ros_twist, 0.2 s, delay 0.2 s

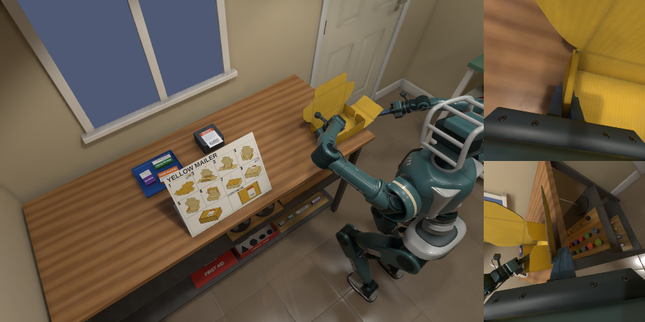R 469 -230 909, 63 58 -51, -2 -64 -77, 0. L 555 110 888, 49 -7 -87, -4 -100 6, 9. Base. Camera -163 1001 2095, 53 -31 -79, -56 -83 -5

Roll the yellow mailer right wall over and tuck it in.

right_twist: {linear: {x: 0.097, y: 0.142, z: 0.065}, angular: {x: -0.03, y: 0.05, z: 0.04}}
right_gripper: {position: 0.013}
left_twist: {linear: {x: 0.000, y: -0.003, z: 0.000}, angular: {x: 0.00, y: 0.00, z: 0.00}}
left_gripper: {position: 0.000}
cmd_vel: {linear: {x: 0.000, y: 0.000}, angular: {z: 0.00}}
